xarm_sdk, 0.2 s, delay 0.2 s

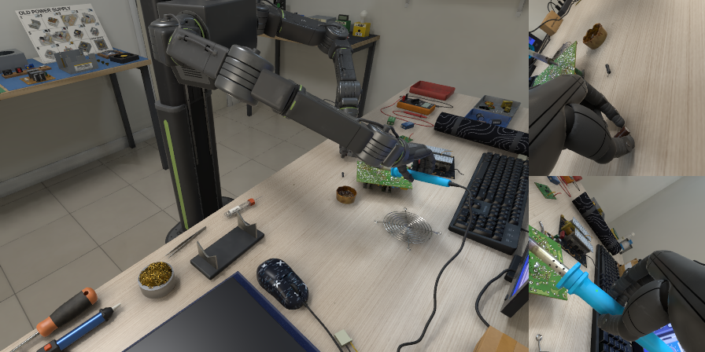R 706 -118 117, 40 25 -88, 32 87 39, 16, tips 13 23 104, 18 51 106, 4 51 106, -10 50 102, -23 47 92. L 482 73 12, 0 1 -100, -46 89 1, 6, tips 13 -26 104, 13 -52 105, 6 -36 63, -9 -34 56, -18 -33 50. Base. Camera 689 -849 553, -39 72 -57, 88 48 -1
right.set_servo_cartesian([705.9, -118.0, 116.6, 156.3, 15.7, 153.0])
right.set_gripper_position(165)
right.move_thumb(13.2, 23.0, 104.4)
right.move_index(17.9, 51.3, 105.8)
right.move_middle(4.0, 51.3, 105.6)
right.move_ring(-10.2, 50.2, 102.2)
right.move_little(-22.8, 47.4, 91.8)
left.set_servo_cartesian([481.9, 72.8, 12.0, 179.5, 0.1, -152.7])
left.set_gripper_position(63)
left.move_thumb(13.1, -25.7, 103.9)
left.move_index(13.2, -52.2, 104.7)
left.move_middle(5.7, -36.4, 62.5)
left.move_ring(-8.5, -33.8, 55.7)
left.move_little(-18.1, -33.1, 49.7)
base.move(0.0, 0.0, 0.0)

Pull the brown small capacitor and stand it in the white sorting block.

right.set_servo_cartesian([706.1, -117.9, 116.7, 156.3, 15.7, 153.0])
right.set_gripper_position(6)
right.move_thumb(12.8, 37.9, 100.3)
right.move_index(17.1, 43.3, 103.4)
right.move_middle(4.1, 48.3, 104.4)
right.move_ring(-10.4, 48.0, 101.4)
right.move_little(-22.7, 47.7, 91.7)
left.set_servo_cartesian([480.1, 72.0, 11.2, 179.7, 20.2, -152.9])
left.set_gripper_position(70)
left.move_thumb(13.0, -25.4, 104.0)
left.move_index(12.1, -54.0, 106.0)
left.move_ring(-8.6, -33.9, 55.8)
left.move_little(-17.9, -33.2, 50.1)
